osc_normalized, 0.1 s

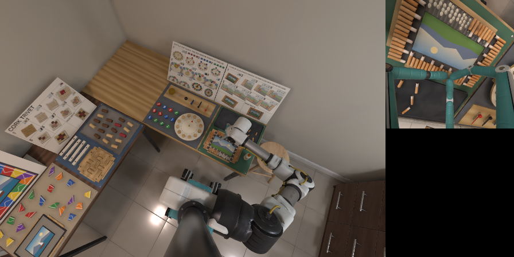R 456 -35 37, 3 17 -98, 12 98 17, 3, tips 0 -10 167, 5 4 168, -6 4 168. Camera 28 15 1178, 33 15 -93, 39 -92 0

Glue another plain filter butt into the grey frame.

[-0.135, 0.014, -0.017, 0.026, -0.006, 0.016, 1.00, 0.000, 0.000, 0.000, 0.000, 0.000, 0.000, 0.000, 0.000, 0.000]
